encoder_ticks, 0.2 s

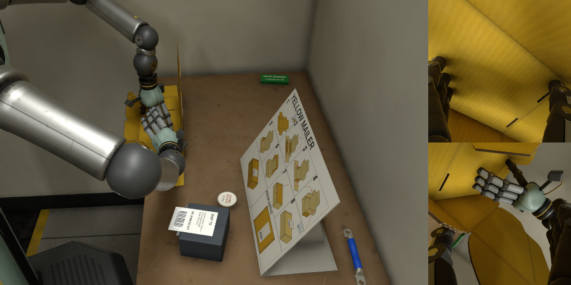R joints 66 48 -122 99 21 19 17, 490 -36 106, 26 92 -28, -58 38 72, 126, tips 0 -70 147, 23 74 146, 0 74 147, -23 74 147. L joints 73 29 -102 90 -69 -14 73, 496 140 17, 0 -1 -100, -24 97 -1, 126, tips 0 76 145, 23 -75 146, 0 -73 147, -23 -73 147. Torso joints 812. Base. Camera 209 -1027 942, 31 69 -66, 91 -42 -2
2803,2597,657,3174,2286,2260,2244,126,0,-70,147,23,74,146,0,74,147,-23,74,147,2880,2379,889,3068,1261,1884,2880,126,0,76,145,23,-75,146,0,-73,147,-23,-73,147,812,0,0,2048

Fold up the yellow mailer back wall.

2797,2606,681,3185,2275,2242,2322,124,0,-69,148,23,74,146,0,74,147,-23,74,147,2873,2373,886,3051,1267,1885,2879,116,0,71,147,23,-74,147,0,-72,147,-23,-70,149,812,0,0,2048
